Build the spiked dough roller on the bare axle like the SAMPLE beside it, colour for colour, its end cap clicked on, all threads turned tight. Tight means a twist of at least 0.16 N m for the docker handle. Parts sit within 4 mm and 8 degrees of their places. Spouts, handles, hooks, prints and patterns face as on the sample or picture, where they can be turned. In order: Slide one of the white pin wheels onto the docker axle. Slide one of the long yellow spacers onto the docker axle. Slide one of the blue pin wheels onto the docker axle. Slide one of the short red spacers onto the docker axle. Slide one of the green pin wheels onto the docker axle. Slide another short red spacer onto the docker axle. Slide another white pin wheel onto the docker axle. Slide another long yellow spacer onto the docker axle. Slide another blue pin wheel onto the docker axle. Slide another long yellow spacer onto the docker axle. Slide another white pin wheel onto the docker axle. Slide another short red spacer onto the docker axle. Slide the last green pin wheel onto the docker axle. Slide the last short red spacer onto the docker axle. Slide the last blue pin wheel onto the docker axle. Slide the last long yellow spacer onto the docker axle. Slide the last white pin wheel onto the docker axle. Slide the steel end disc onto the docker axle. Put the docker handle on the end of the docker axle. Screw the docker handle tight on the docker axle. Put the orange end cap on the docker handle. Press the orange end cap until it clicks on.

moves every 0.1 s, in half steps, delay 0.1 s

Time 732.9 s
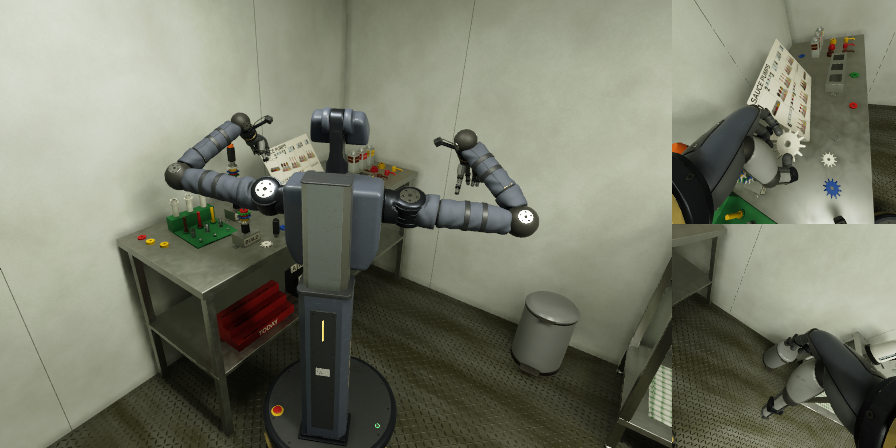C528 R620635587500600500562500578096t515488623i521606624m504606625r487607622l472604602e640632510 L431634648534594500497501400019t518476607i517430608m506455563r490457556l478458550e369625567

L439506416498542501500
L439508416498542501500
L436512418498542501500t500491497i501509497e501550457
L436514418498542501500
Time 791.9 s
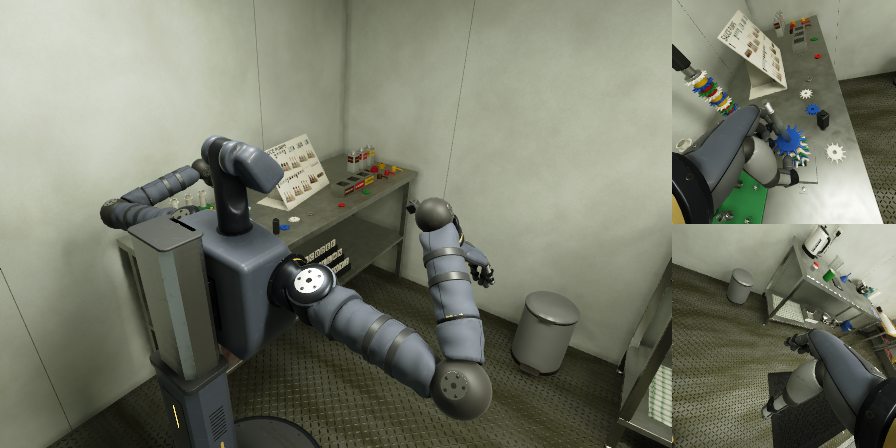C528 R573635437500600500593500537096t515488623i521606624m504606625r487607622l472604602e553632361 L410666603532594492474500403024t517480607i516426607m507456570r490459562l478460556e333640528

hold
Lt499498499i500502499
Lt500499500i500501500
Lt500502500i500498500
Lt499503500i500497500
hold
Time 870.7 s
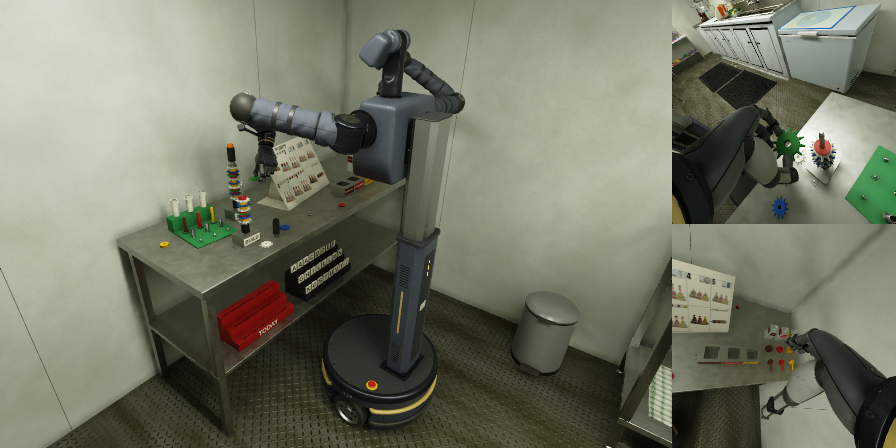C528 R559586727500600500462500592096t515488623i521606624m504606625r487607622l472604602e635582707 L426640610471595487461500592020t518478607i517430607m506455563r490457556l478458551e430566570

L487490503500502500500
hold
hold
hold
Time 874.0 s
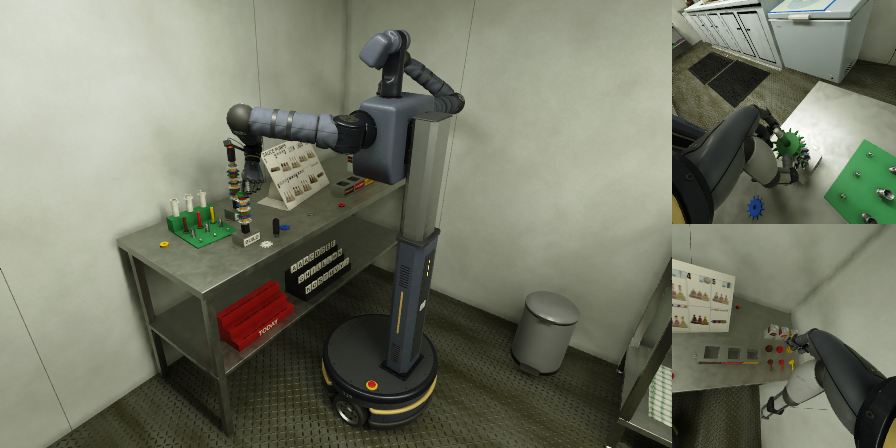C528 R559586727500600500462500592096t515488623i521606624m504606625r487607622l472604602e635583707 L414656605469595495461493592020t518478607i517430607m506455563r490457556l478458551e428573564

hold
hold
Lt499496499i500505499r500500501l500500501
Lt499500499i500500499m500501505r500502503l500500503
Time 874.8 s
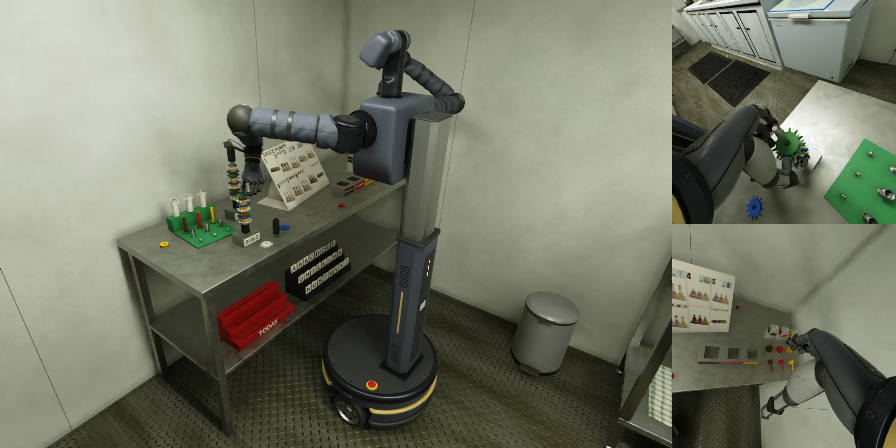C528 R559586727500600500462500592096t515488623i521606624m504606625r487607622l472604602e635583707 L414657605469595495461493592026t515481607i516425607m506456572r490460563l478460557e428574564

Li500499500l500500501
Lr500500501l501501502
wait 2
L508484502t500502500i500498500
L519468507
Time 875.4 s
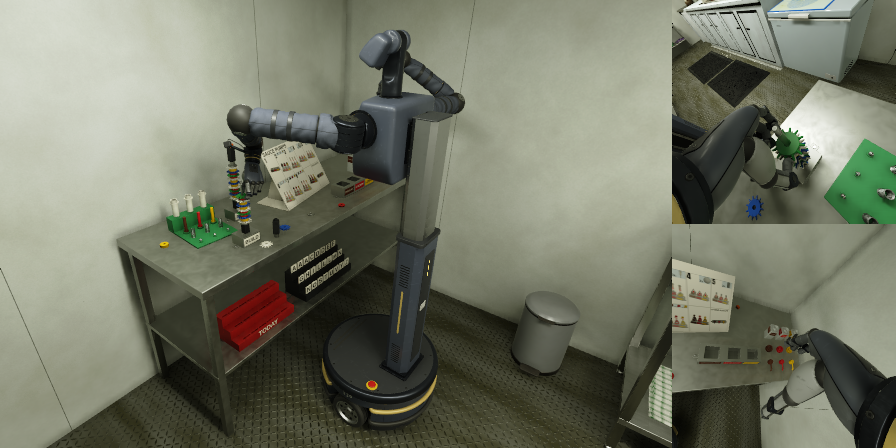C528 R559586727500600500462500592096t515488623i521606624m504606625r487607622l472604602e635583707 L414657605469595495461493592028t516483606i516423607m506457574r490460566l479461559e428574564

L543468519500498500500e503478511
L569478530500492500500t500501500e505484530
L585492538499472498500e505500538
L590506544499454498500e505518547
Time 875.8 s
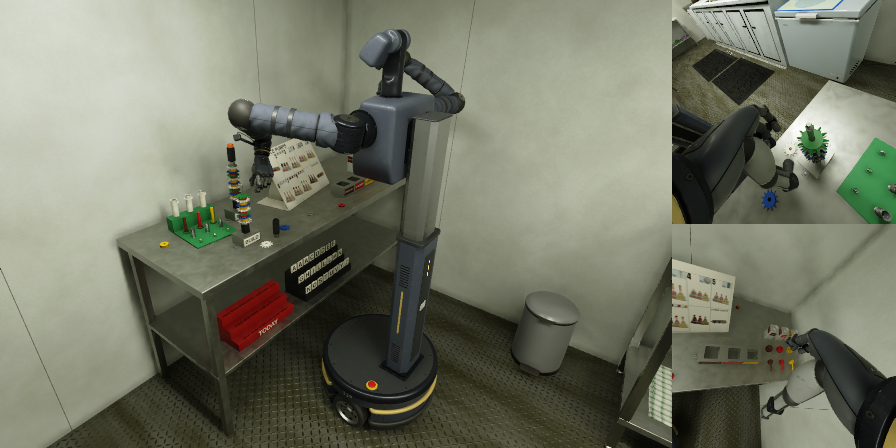C528 R559586727500600500462500592096t515488623i521606624m504606625r487607622l472604602e635582707 L426651609470595493456492590030t516484607i516421607m506457574r490460566l479461559e429570567

L587526547499448498500e506532551
L581542545499446498500e507538547
L577552546499444498500e508548543
L574556550499444498500e509548539
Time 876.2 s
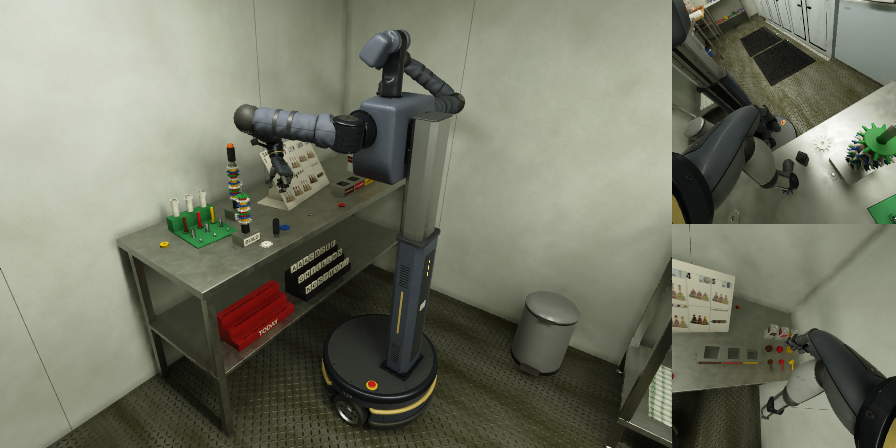C528 R559586727500600500462500592096t515488623i521606624m504606625r487607622l472604602e635582707 L445657619476595481425495566031t516484607i516421607m506457574r490460566l479461559e430576578

L571558553499444498500e511550536
L568556557499444498500e513552536
L568554558499444498500e515550531
L567552562499444498500e517548529
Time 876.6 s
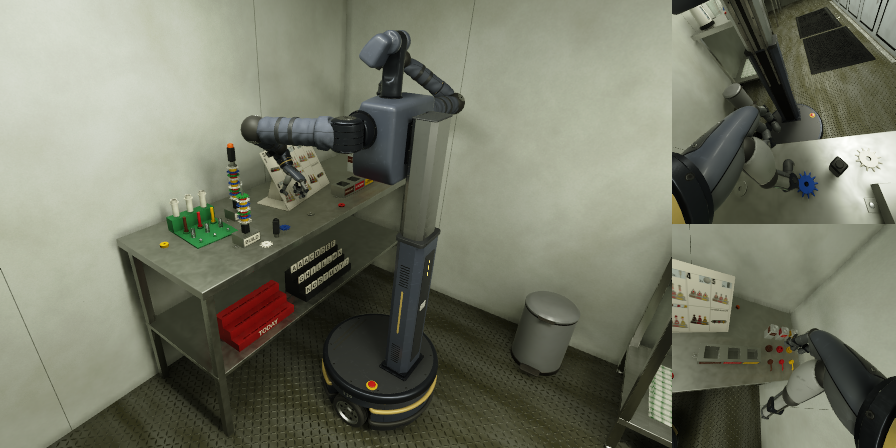C528 R559586727500600500462500592096t515488623i521606624m504606625r487607622l472604602e635583707 L461669631488595470404497529031t516484607i516421607m506457574r490460566l479461559e433586587

L566550566499444498500e519546530
L566548566499444498500e520546528
L563542570499446498500e521544524
L562538572499446498500e521540522
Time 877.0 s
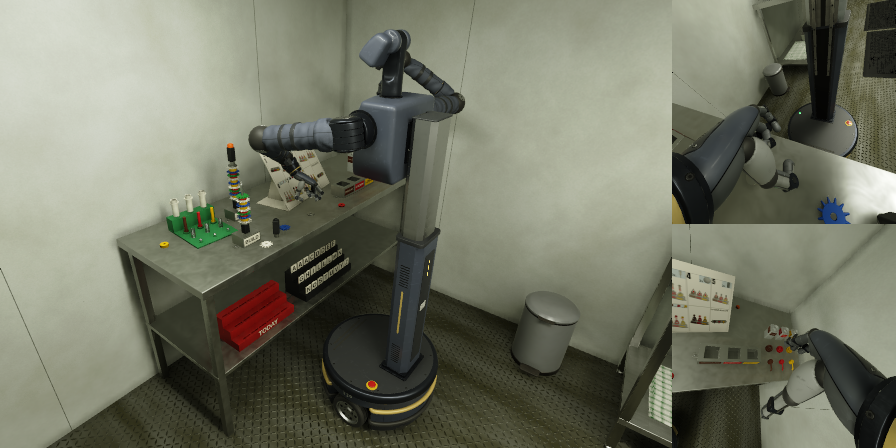C528 R559586727500600500462500592096t515488623i521606624m504606625r487607622l472604602e635582707 L477679645503594466401499488031t516484607i516421607m506457574r490460566l479461559e438597594

L562536573499444498500e521534522
L561534575499444498500e523532522
L561532577499444498500e525528525
L560530579499444496500e527522525
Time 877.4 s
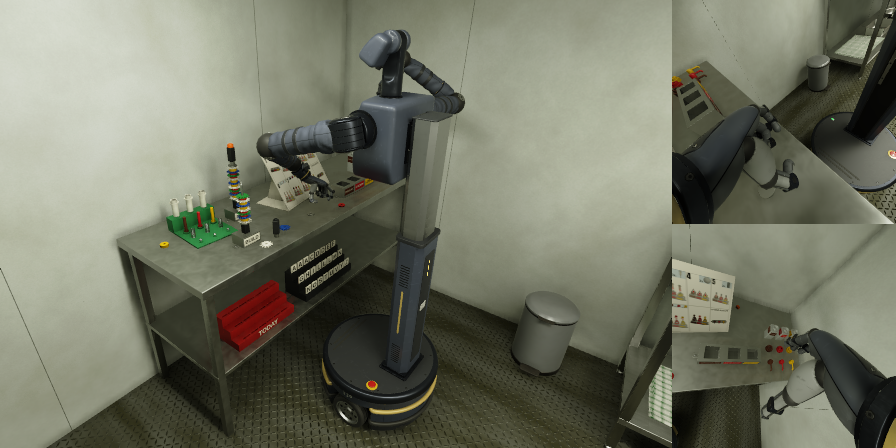C528 R559586727500600500462500592096t515488623i521606624m504606625r487607622l472604602e635582707 L491687661519593468414500449031t516484607i516421607m506457574r490460566l479461559e443604599

L556528580499444498500e529518530
L554526582499444498500
L551526583500444498500e536526530
L548524580500446498500e540530531
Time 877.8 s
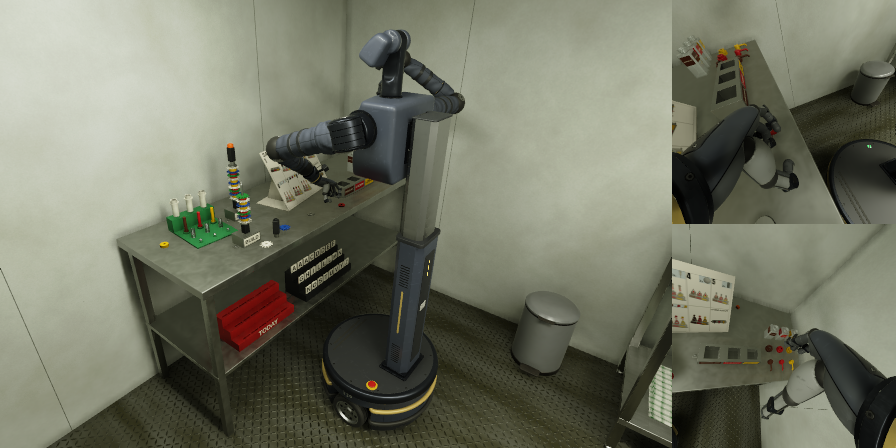C528 R559586727500600500462500592096t515488623i521606624m504606625r487607622l472604602e635582707 L505692679533591476443500418031t516484607i516421607m506457574r490460566l479461559e450609607

L536518569500456498500e537524526
L524514552500468500500e530516520
L512510528502482500500e516508510
hold
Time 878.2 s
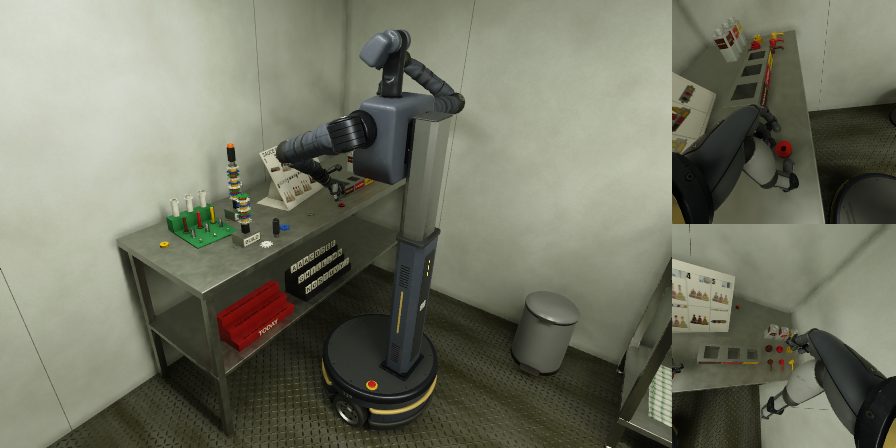C528 R559586727500600500462500592096t515488623i521606624m504606625r487607622l472604602e635582707 L513696693540591486468499405031t516484607i516421607m506457574r490460566l479461559e458614612

L500500500
L500500498500500500500
L500500500
hold
hold
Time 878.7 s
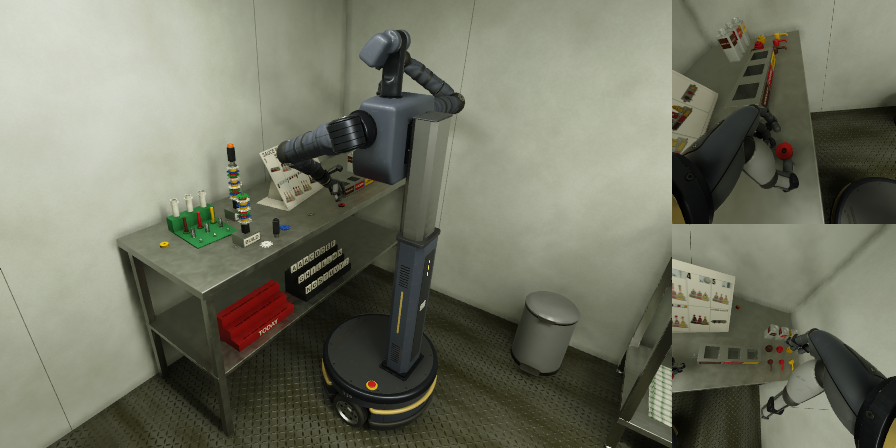C528 R559586727500600500462500592096t515488623i521606624m504606625r487607622l472604602e635582707 L513696693540591487470500405031t516484607i516421607m506457574r490460566l479461559e459615613

hold
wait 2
L499500498
hold
hold
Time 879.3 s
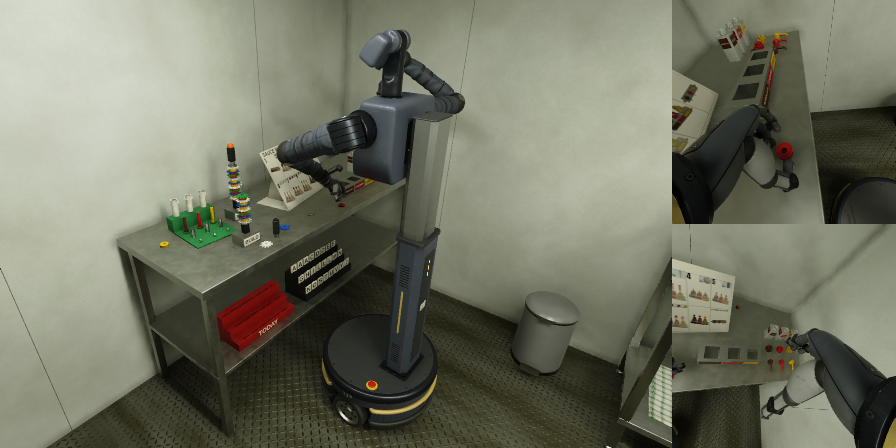C528 R559586727500600500462500592096t515488623i521606624m504606625r487607622l472604602e635582707 L513696693540591487470500405031t516484607i516421607m506457574r490460566l479461559e458615613

hold
L499516504t500497500i500501500
L498534508t500494499i500507499m500500499r500500499l500500499e524544494
L500542506t500498499i500504500m500500501l500500501e532554489
L499540506t501495499i501505499m500499500l501500500e531548491
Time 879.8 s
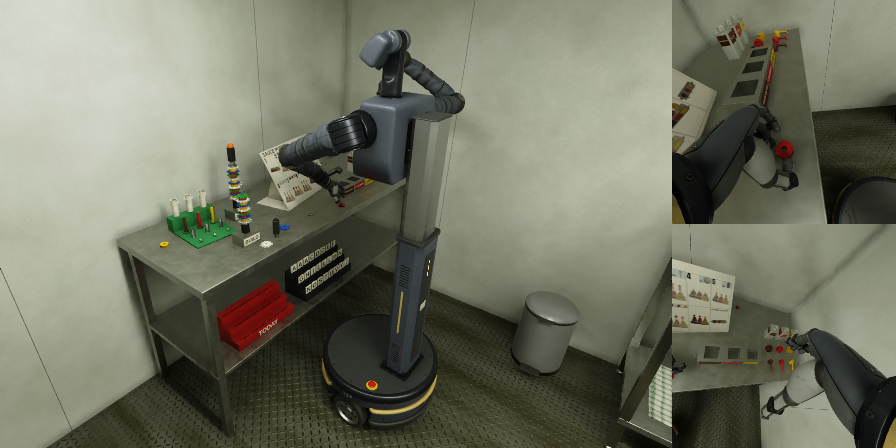C528 R559586727500600500462500592096t515488623i521606624m504606625r487607622l472604602e635582707 L512700694540591487469500405027t516482607i516423607m506457574r490460566l479461559e461619612

L500532502t501488497i501510497m500500497r500500498l500499498e526536494
L500524500t501500500i500499500m500500501r500500501l501500500e518524494
L500512500t500504501i499497502m500500501r500500501l500500501e509512498
Lt500507502i499494503m500500502e502504499
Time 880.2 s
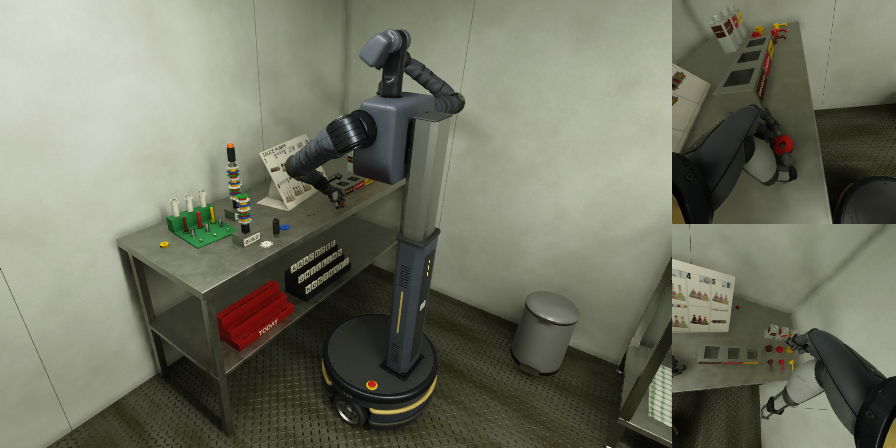C528 R559586727500600500462500592096t515488623i521606624m504606625r487607622l472604602e635582707 L512707695540591487469500405016t517474605i517431605m506456572r490460565l479460558e467627611

Lt499506501
Lt499504501
Li500498500
hold
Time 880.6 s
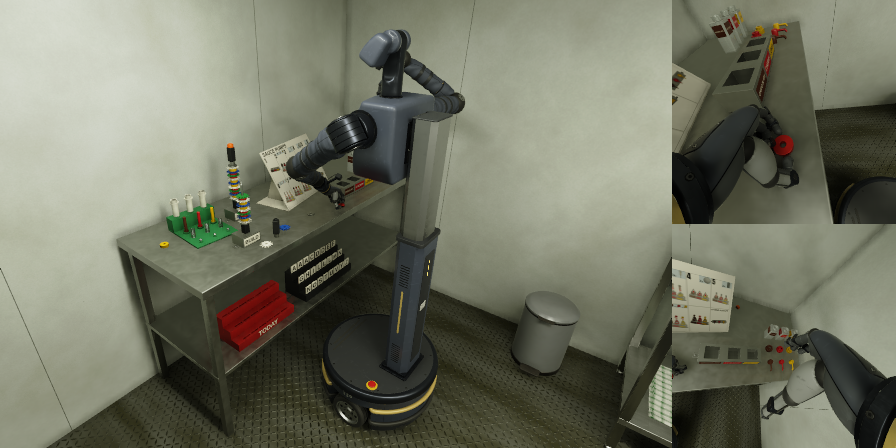C528 R559586727500600500462500592096t515488623i521606624m504606625r487607622l472604602e635582707 L512707695540591487470500405025t517481607i517426608m506456574r490460566l479461560e467628611

Li499498500
hold
Lt499497500i500504500
Lt500491500i501508500
Lt499496499i500504499m500500499r500500499l500500499
Lt500492498i501506498m500500497r500500497l500500497
